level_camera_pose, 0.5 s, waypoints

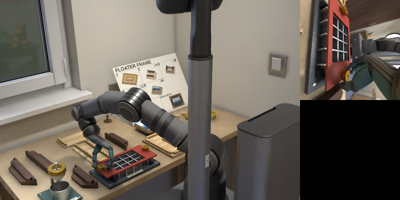R -201 689 1118, -16 87 -47, 95 0 -32, 35, tips 12 14 104, 17 63 105, 2 61 104. Base. Camera 749, -1 36 93, 100 4 0
R450672529484587453595500468035t500500500i500500500m500500500 B500500500

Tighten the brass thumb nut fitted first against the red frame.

R450668531489588453598500478037t501500500i500501500m501503501
